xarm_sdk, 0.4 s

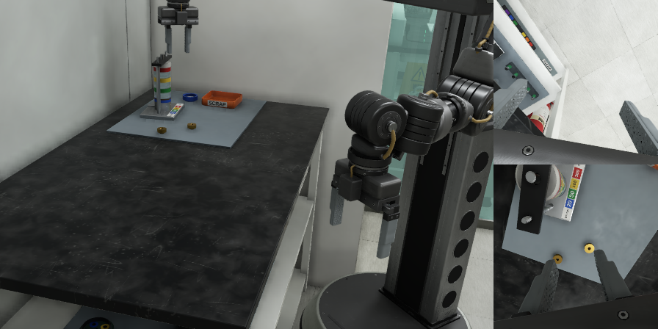R 474 -560 1016, 1 0 -100, -99 16 -1, 44. L 549 348 880, 0 0 -100, 0 100 0, 110. Base. Camera 1145 935 1348, -49 -78 -39, -86 51 4
right.set_servo_cartesian([474.4, -560.4, 1015.9, -179.7, 0.2, -99.0])
right.set_gripper_position(337)
left.set_servo_cartesian([548.5, 348.2, 880.3, -180.0, 0.0, -180.0])
left.set_gripper_position(850)
base.move(0.0, 0.0, 0.0)

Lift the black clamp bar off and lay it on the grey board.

right.set_servo_cartesian([484.4, -654.7, 1003.6, -179.9, -0.1, -125.1])
left.set_servo_cartesian([549.2, 347.8, 880.0, -180.0, 0.0, -180.0])
